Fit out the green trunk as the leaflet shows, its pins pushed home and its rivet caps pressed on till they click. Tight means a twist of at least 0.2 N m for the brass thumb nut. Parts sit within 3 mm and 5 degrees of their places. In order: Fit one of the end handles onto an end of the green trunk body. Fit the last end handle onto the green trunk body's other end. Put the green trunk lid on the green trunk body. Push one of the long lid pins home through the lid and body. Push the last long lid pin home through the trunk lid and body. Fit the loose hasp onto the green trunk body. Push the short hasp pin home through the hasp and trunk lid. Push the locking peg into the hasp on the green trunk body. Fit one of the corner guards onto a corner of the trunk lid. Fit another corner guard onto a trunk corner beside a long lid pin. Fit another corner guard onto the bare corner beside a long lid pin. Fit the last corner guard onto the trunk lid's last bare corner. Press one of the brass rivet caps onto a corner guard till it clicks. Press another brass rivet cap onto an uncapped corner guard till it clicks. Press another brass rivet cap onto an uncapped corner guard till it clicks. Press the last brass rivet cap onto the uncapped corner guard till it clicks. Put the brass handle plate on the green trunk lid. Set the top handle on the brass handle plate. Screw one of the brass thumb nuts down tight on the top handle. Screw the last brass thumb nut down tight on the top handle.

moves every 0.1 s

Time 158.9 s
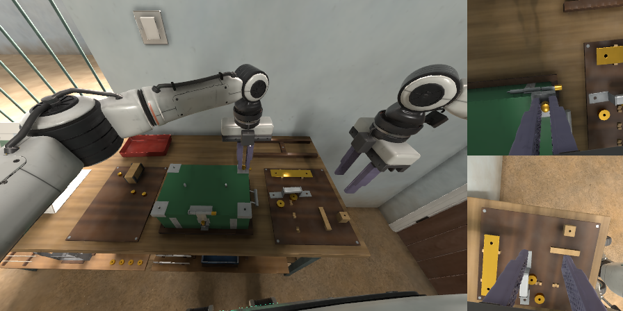C545 R579597316500600500497500400051e631529262 L508602336500600500600500503013e443538299 E494546

L500508500
L500510500
hold
hold
hold
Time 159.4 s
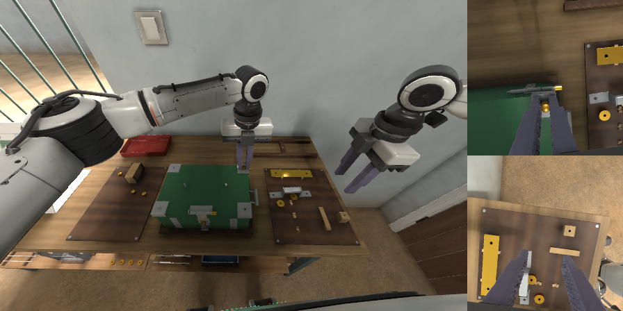C545 R579597316500600500497500400051e631529262 L508603336500600500600500503013e443538299 E494546

L500505500
L500501500500500500515
L500500500
hold
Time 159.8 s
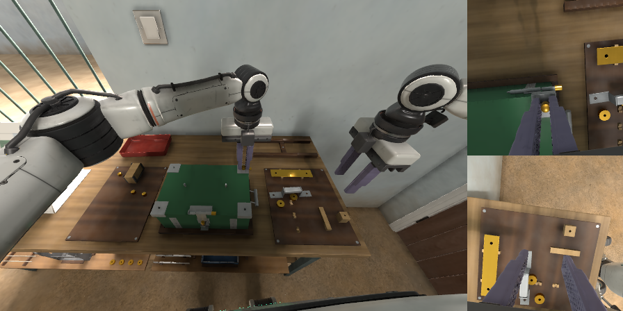C545 R579597316500600500497500400051e631529262 L508602336500600500600500503013e443538298 E494546

hold
hold
hold
L500498500
L499489500
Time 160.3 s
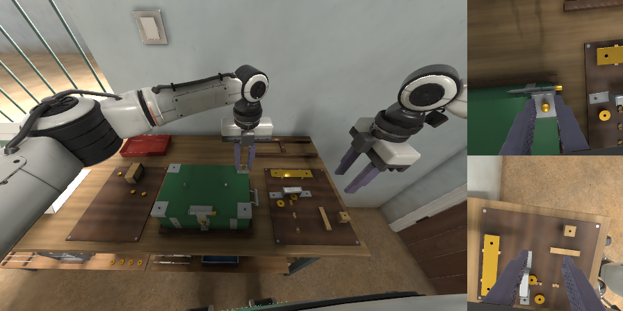C545 R579597316500600500497500400051e631529262 L508602336500600500600500503028e443538298 E494546

L495479499
L481476498e480486499
L464479497e465487498
L447485496e451491495
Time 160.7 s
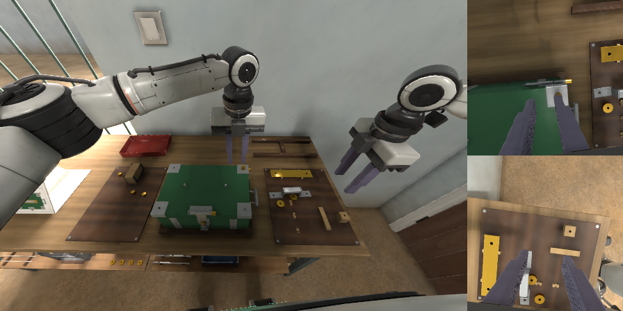C545 R579597316500600500497500400051e631529262 L499593335500600501600500503028e434533298 E494546

L438491494
L434496493499499500500
L433502493
L433507494
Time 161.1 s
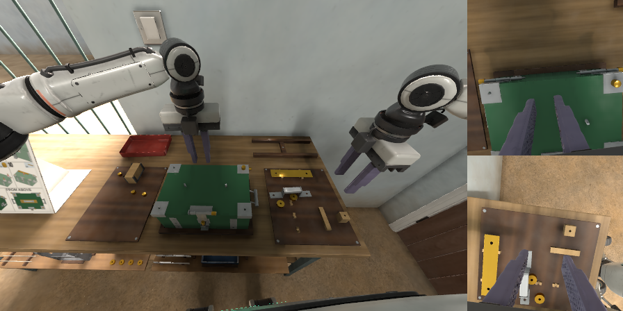C545 R579597316500600500497500400051e631529262 L472591332500600501600500504028e409533292 E494546

L433511494e449505472
L434515493
L436519493499499501500
L439525494
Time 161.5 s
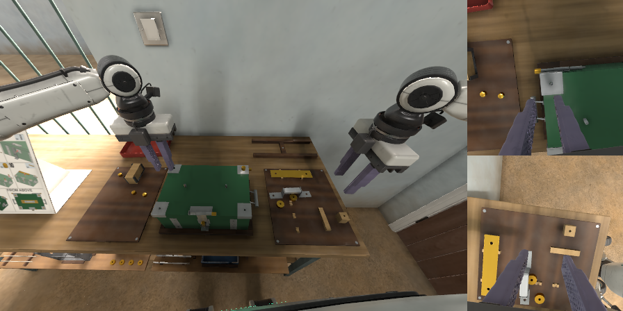C545 R579598316500600500497500400051e631529262 L443598330500600500600500505028e388537279 E494546

L443531495
L451540495500499500500
L462545497
L477540498e493511490
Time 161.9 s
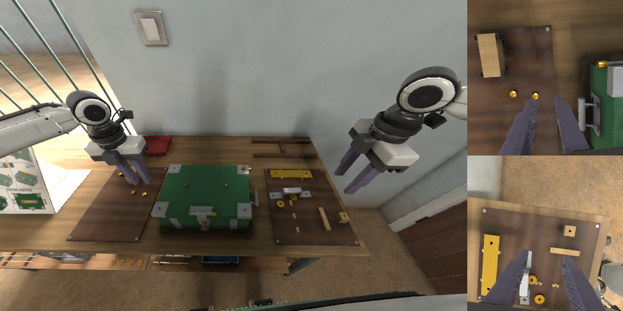C545 R579598316500600500497500400051e631529262 L422614328501600500600499506028e378545267 E494546

L490530499
L497515500
hold
hold
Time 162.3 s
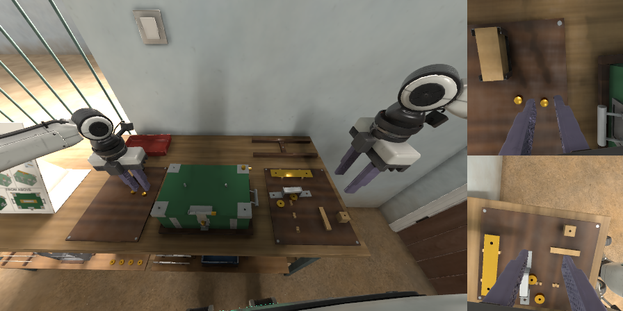C545 R579597316500600500497500400051e631529262 L419622327500600500600500506028e377546266 E494546

hold
hold
L499507498
L499514496
L499518497
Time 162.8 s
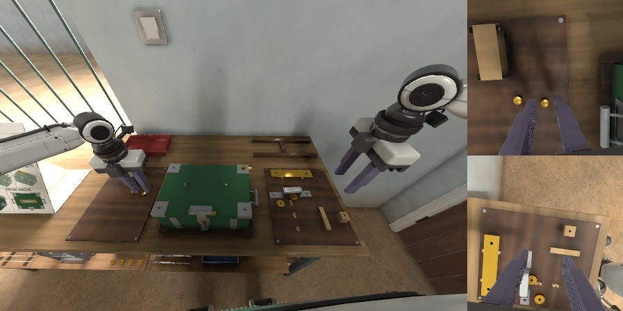C545 R579597316500600500497500400051e631529262 L418625327500600500600500506028e377547265 E494546

L500516499500500500472
L500510500
hold
hold
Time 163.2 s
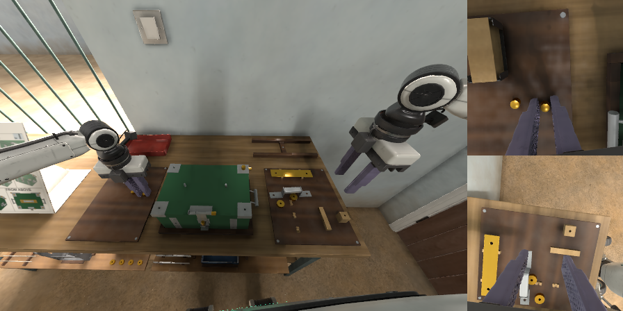C545 R579597316500600500497500400051e631529262 L418629326500600500600500506013e377549265 E494546

hold
hold
L500498500
L500487500
L502474500
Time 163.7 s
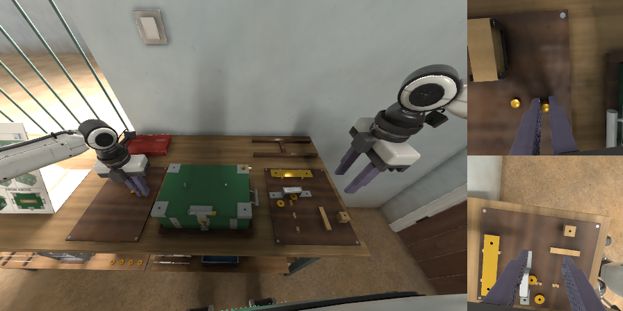C545 R579597316500600500497500400051e631529262 L418627326500600500600500506013e377548265 E494546

L507459498
L515448496e501479504
L528448492
L541456488
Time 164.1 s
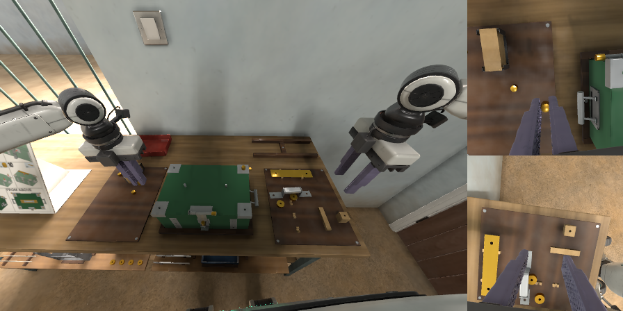C545 R579597316500600500497500400051e631529262 L425607325500600500600500506013e377541267 E494546

L553467484
L560476482
L563483482e530489530
L564489482e534488530
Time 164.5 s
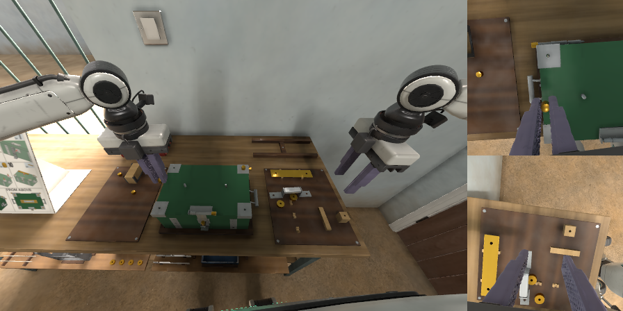C545 R579597316500600500497500400051e631529262 L450595317499600500600501506013e387536278 E494546

L565494481e539492530
L566497481
L566499481
L565501482
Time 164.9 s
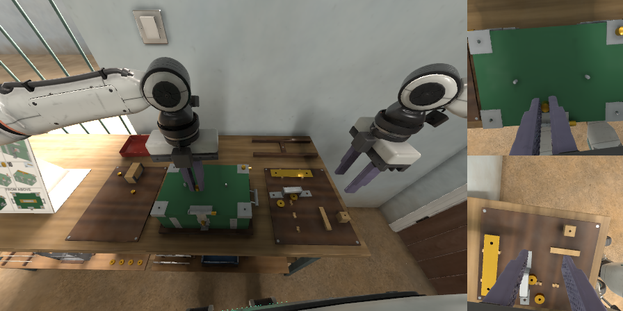C545 R579597316500600500497500400051e631529262 L479593309499600500600501506013e407533291 E494546

L563504482
L559506483
L546508487
L530509492
